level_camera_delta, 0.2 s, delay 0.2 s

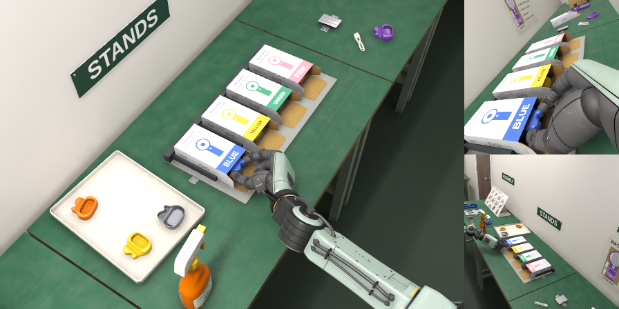R -4 972 685, -73 51 46, 54 1 84, 17, tips 20 31 148, 20 81 150, 8 54 76, -14 52 68. Base. Camera 1008, -2 80 60, 100 3 0

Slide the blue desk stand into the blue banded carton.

R490501506499500499485t502515496i502485496m500499501r500500500 B500500500
